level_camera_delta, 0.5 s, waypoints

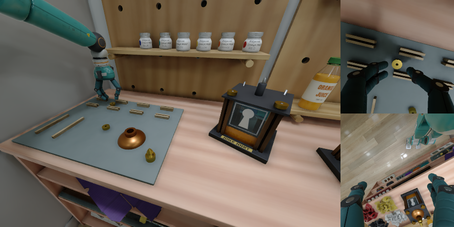R 345 -68 -206, 0 100 0, -71 0 71, 126, tips 0 -75 146, 12 74 147, -12 74 147. L -296 259 572, 0 100 -1, 100 0 -9, 38, tips 0 28 145, 12 -27 147, -12 -27 146. Base. Head 45 32. Camera 318, 0 53 85, 100 0 0

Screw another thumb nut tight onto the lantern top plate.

L499533501500500501499t500500500i500500500m500500500 B500500500 E499500
